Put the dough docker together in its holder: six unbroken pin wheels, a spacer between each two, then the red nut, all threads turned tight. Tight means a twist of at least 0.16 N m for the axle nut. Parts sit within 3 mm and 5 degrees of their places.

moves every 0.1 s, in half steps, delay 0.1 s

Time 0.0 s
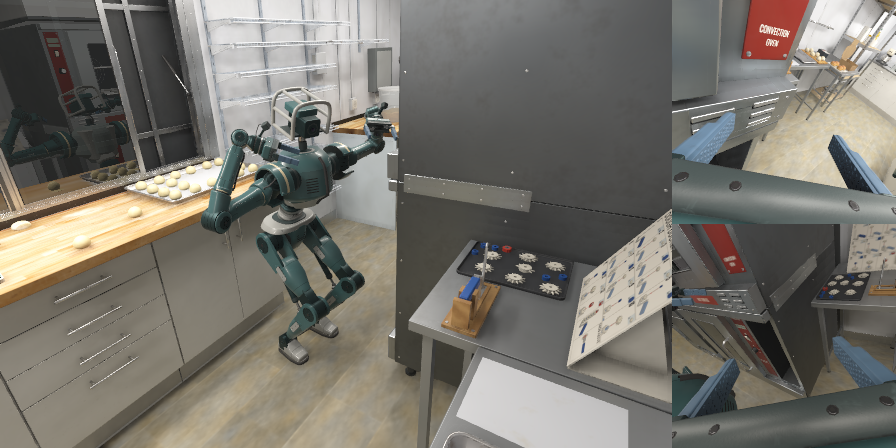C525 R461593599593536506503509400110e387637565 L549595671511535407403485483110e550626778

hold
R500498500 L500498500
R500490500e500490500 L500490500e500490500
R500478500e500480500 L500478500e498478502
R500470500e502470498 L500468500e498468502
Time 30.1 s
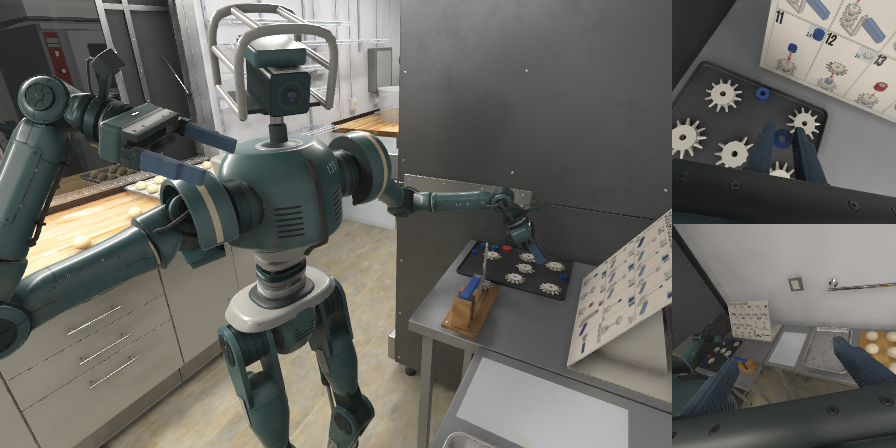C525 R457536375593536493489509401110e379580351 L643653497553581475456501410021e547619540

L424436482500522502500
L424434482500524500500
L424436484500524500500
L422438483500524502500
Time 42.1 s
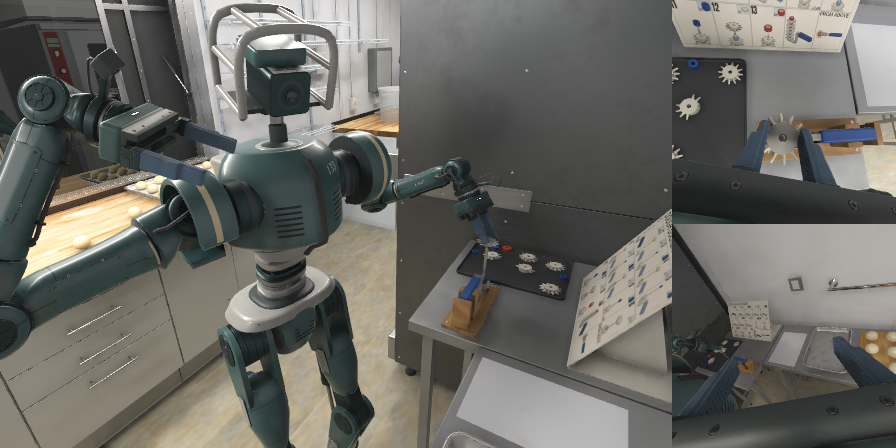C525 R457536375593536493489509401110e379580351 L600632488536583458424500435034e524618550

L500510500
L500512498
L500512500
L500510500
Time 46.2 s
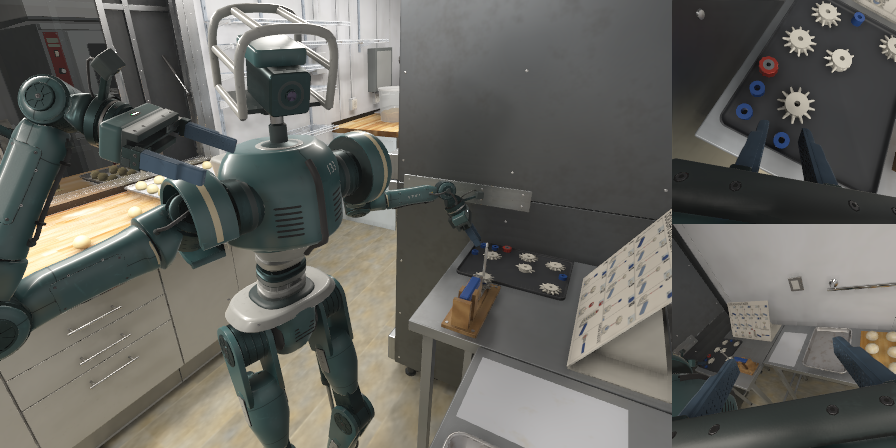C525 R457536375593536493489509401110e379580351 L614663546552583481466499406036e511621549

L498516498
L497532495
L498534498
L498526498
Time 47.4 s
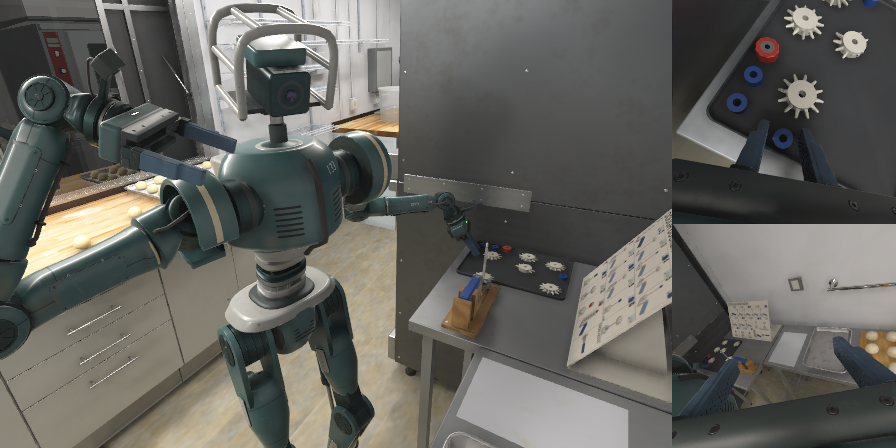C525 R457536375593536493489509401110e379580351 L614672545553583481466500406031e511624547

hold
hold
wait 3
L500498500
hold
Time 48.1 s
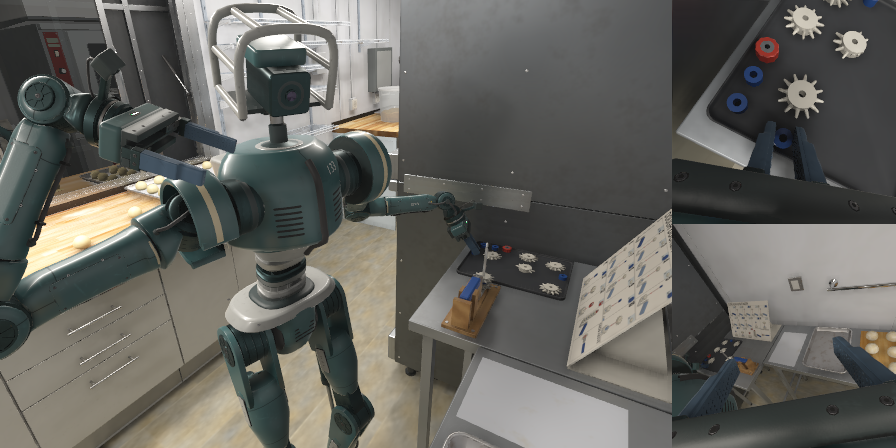C525 R457536375593536493489509401110e379580351 L614672545552583481466500406020e511624547

hold
hold
L500476500e500498502
L499450494500502500500e499490508
L493434472502508500500e497484514
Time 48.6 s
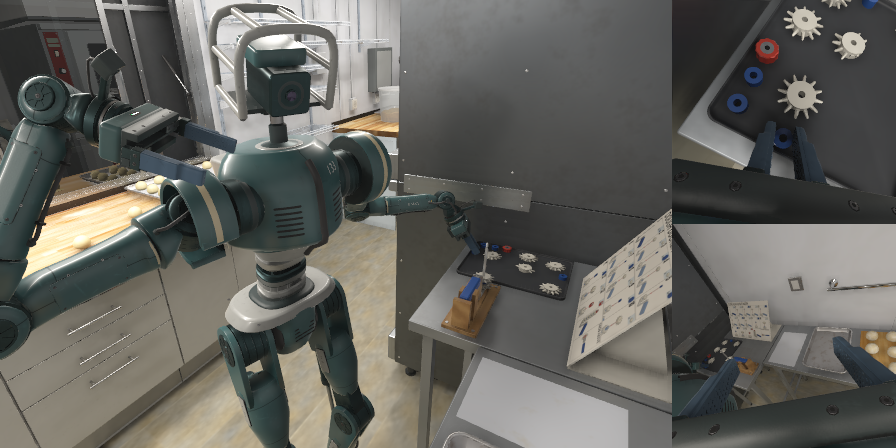C525 R458536375593536493489509401110e379580351 L614668545553583481466500406020e510623547

L487428449500514500500
L482428432500520500500
L482432421500522502500
L481436419500522502500
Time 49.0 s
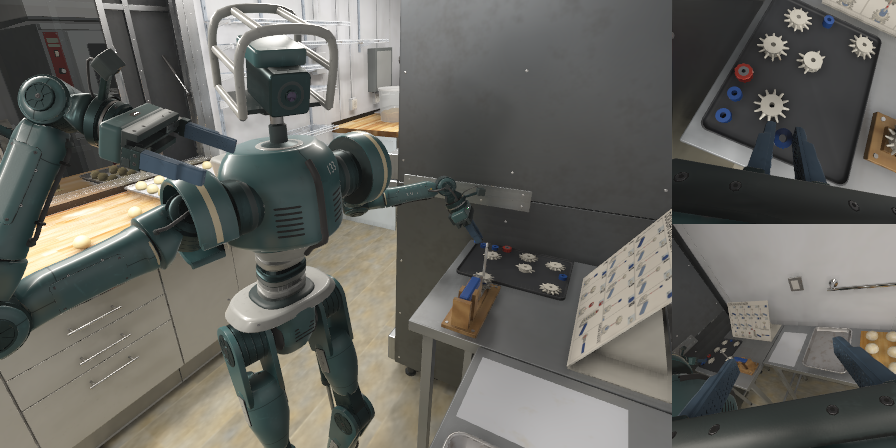C525 R457536375593536493489509401110e379580351 L612655535551583477458501409020e510620550

L481436419500522500500
L480434421500524500500
L481436419498524500500
L481438419498522500500
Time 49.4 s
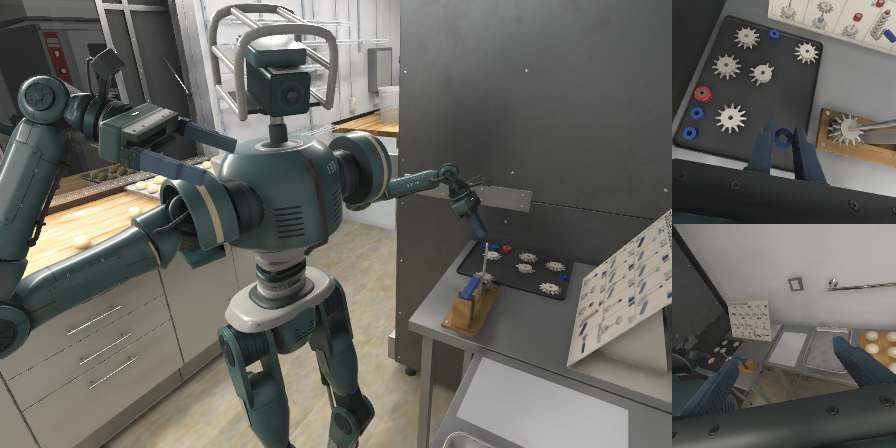C525 R457536375593536493489509401110e379580351 L607639516545583468442501419020e514616553

L479442417500522502500
L478456412500522502500
L478472412500522500500
L483488430500518500500
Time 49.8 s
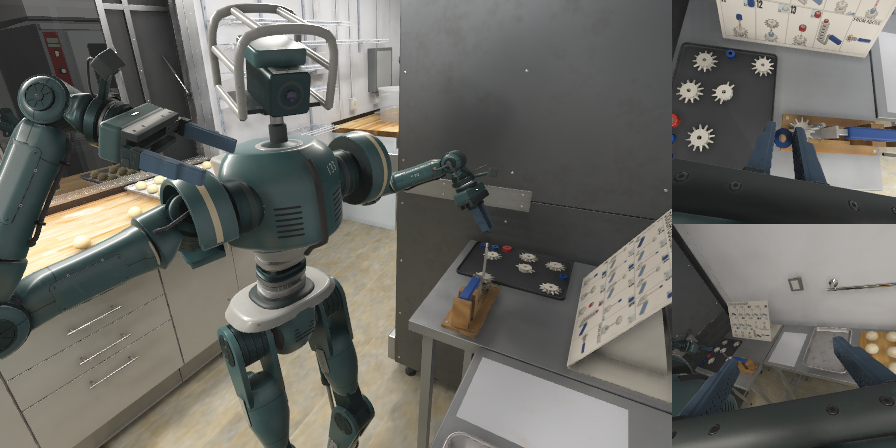C525 R457536375593536493489509401110e379580351 L603629500540583462431500427020e521613554

L487500451500512500500
L493508472498506500500
L496510487
L499510496
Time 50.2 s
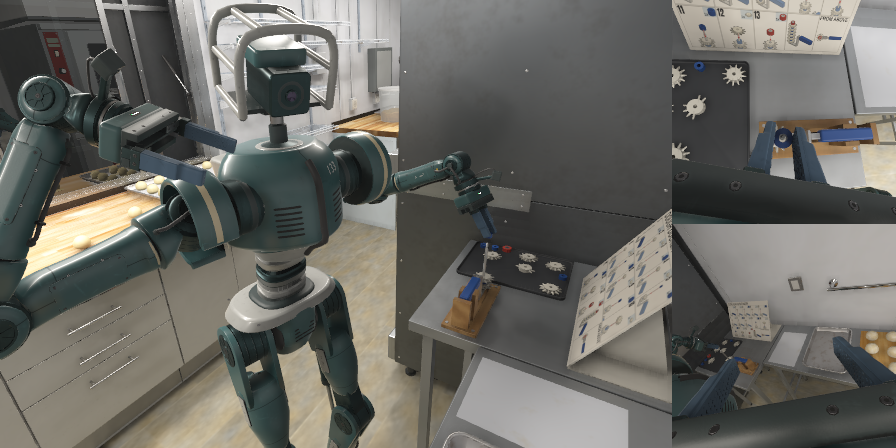C525 R457536375593536493489509401110e379580351 L600628489536583458425500434020e526612554

L500510498
hold
hold
hold
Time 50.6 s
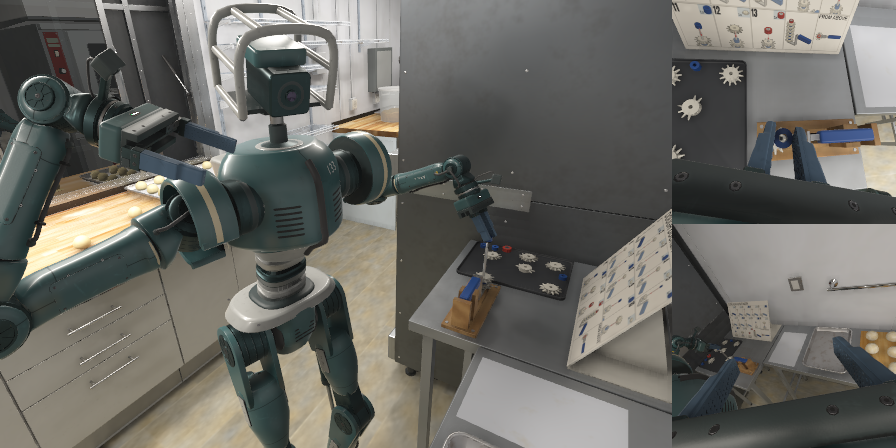C525 R457536375593536493489509401110e379580351 L600630488536583458424500435020e525613554

L500502502
L500508502
L500510500
L500512500
L500512500
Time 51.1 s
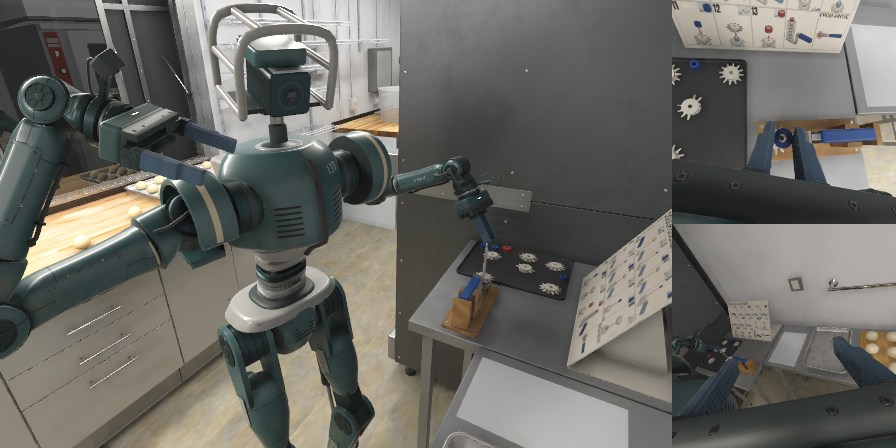C525 R457536375593536493489509401110e379580351 L600631488537583458424500435020e525613554

L500512500
L500510500
L500510500
L500512500
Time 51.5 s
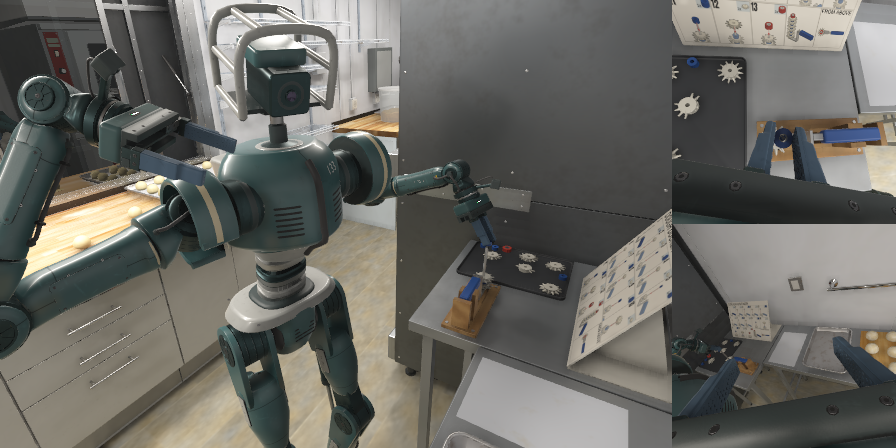C525 R457536375593536493489509401110e379580351 L600633488537583458424500434020e524614553

L500512500
L500508500
hold
hold
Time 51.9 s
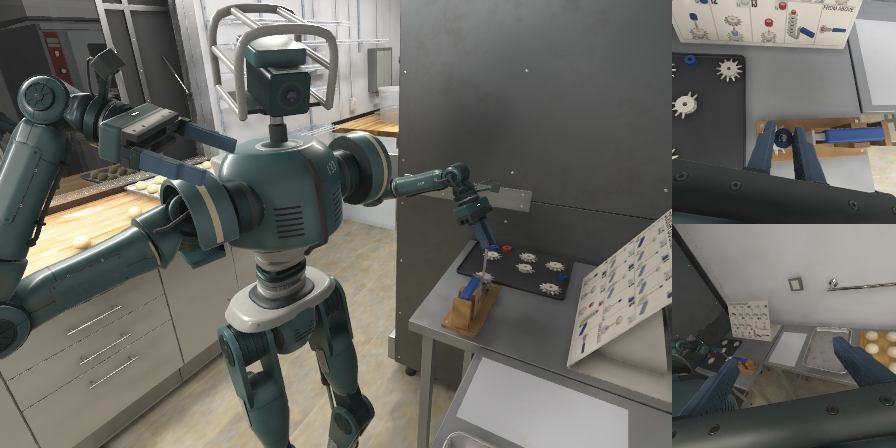C525 R457536375593536493489509401110e379580351 L600636488537583458424500435020e523614553

hold
L500522500
L500544500
L502562500
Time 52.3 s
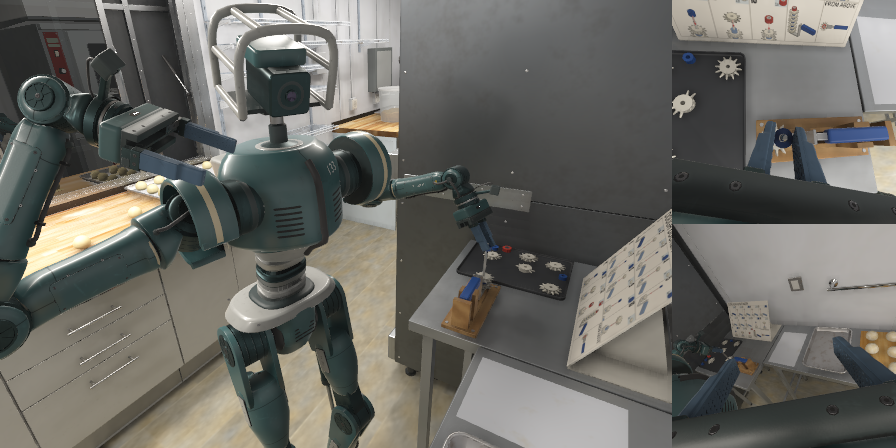C525 R457536375593536493489509401110e379580351 L600640488536583458424500435020e521615553

L502570500
L500568502
L500560502
L502544500
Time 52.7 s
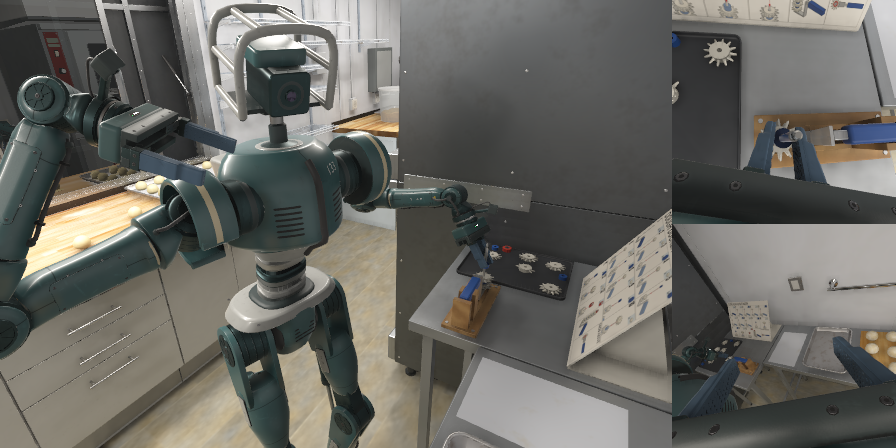C525 R457536375593536493489509401110e379580351 L600653488536583458424500435020e518618551

L502528500
hold
L502504502
hold
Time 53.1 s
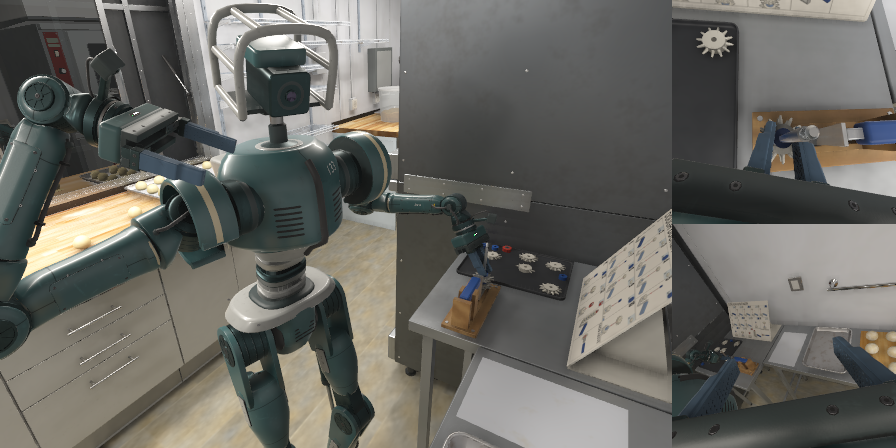C525 R457536375593536493489509401110e379580351 L600658488536583458424500435020e516620550

hold
L502500500500500500513
hold
L500500500
hold
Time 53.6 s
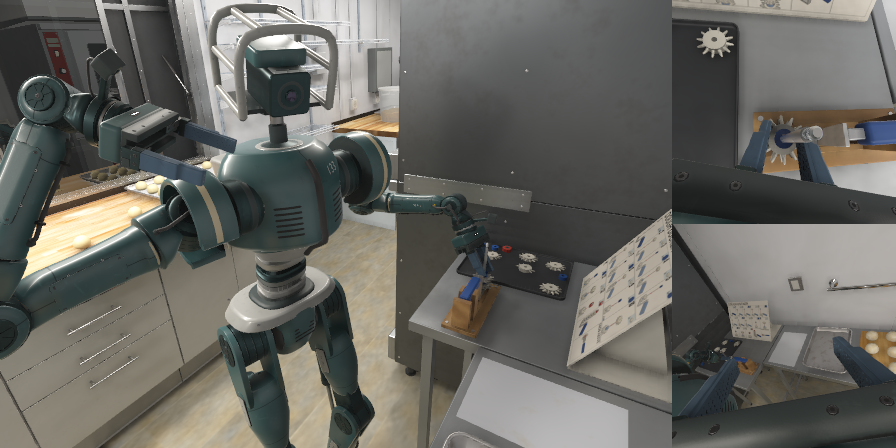C525 R458536375593536493489509401110e379580351 L600658488536583457424500435034e516620550

L495488505500500500510
L488468512
L481448525
L479430537e476488508
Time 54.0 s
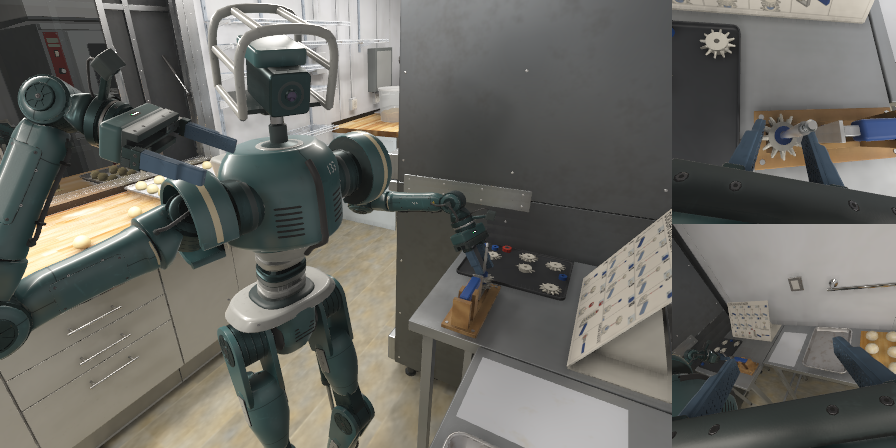C525 R458536375593536493489509401110e379580351 L599655489536583458424500435043e515619551

L492436551500496500500e480502498
L520458569500490500500e494504497
L552488569500486500500
L576512553500482498500
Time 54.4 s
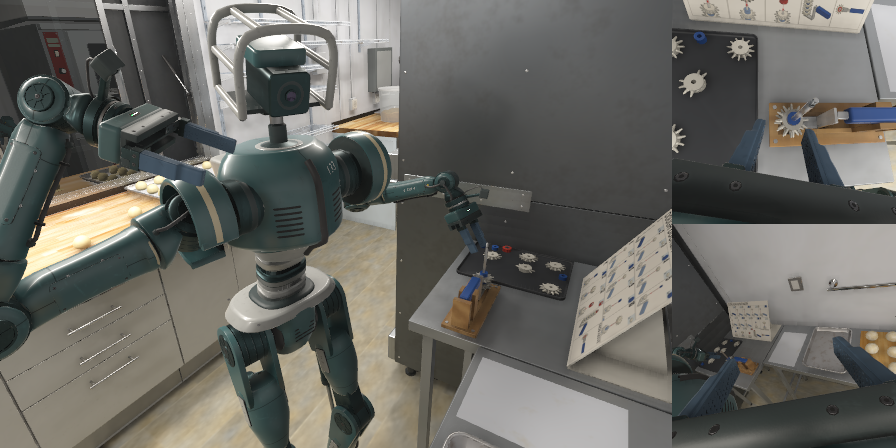C525 R457536375593536493489509401110e379580351 L598643500538583459427500432043e511618552

L587528523498480498500
L589534490498482500500
L590536466500484500500
L586536453500484498500e581496483
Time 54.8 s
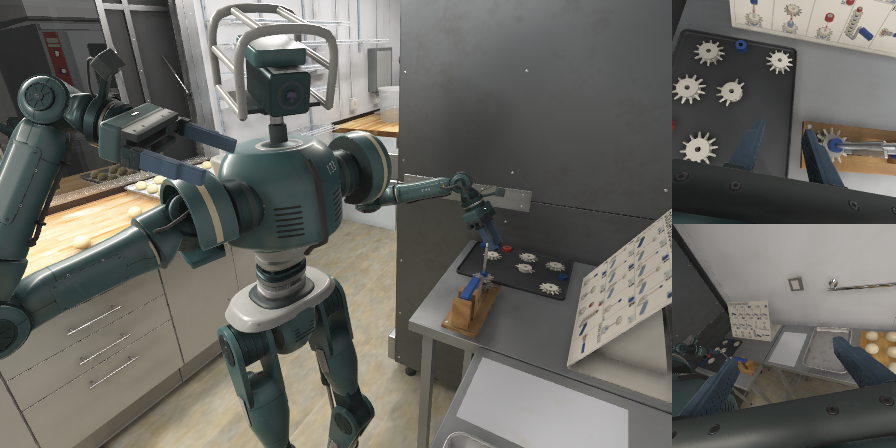C525 R457536375593536493489509401110e379580351 L615647506543582463436499423043e523619550

L581536446500484498500e579494478
L579534446500484498500
L579534446500484498500
L577534447498484498500
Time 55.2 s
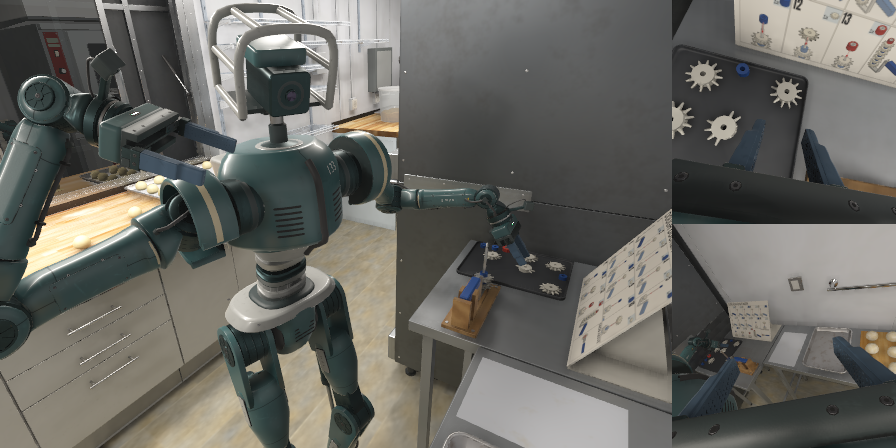C525 R457536375593536493489509401110e379580351 L635656494548582469446500416043e544618543

L566528453498486498500
L549522465500490498500
L531514477
L512506490500498500500
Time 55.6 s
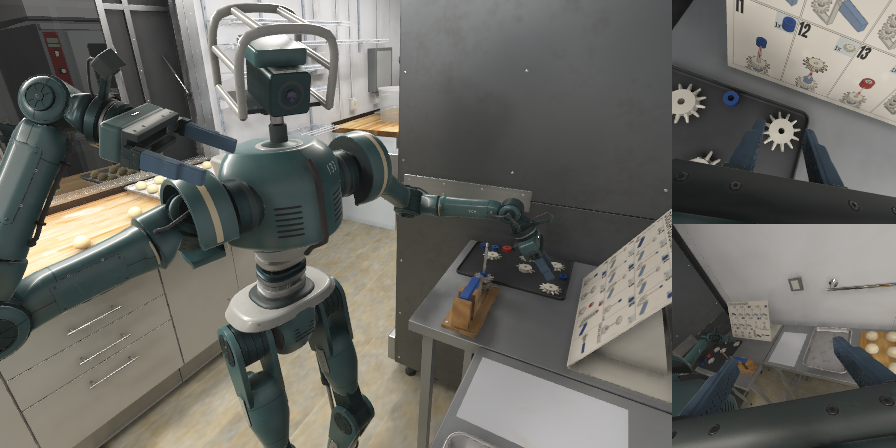C525 R458536375593536493489509401110e379580351 L647661486551582473453500412043e553619536

L503500496
hold
hold
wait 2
L498502500
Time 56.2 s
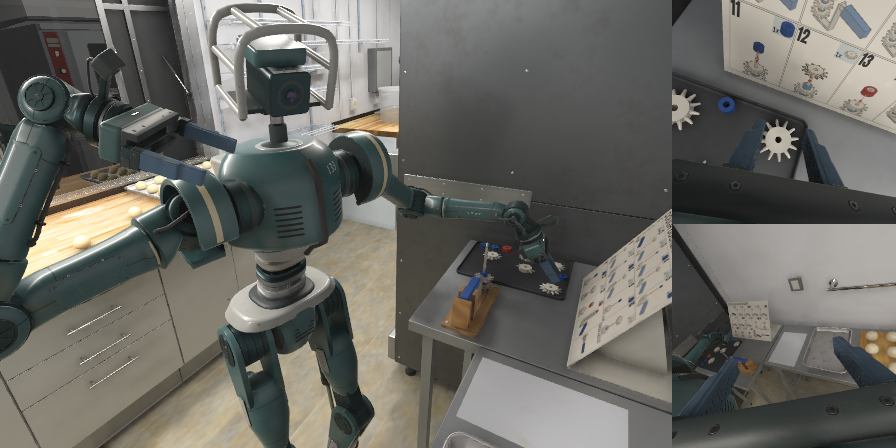C525 R457536375593536493489509401110e379580351 L649662485551582474454500411043e555619535

hold
hold
hold
L502516500
L502530502
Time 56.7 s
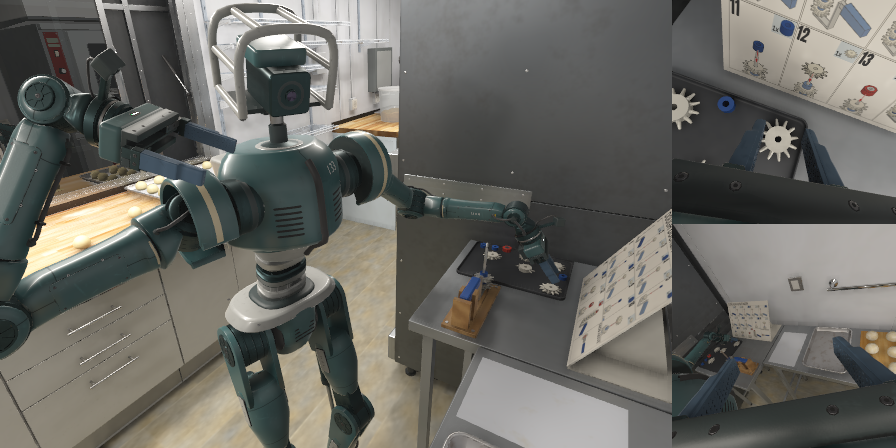C525 R457536375593536493489509401110e379580351 L649662485551582473454500411043e554619535

L502532502
L502526502
L500522500
L500522500
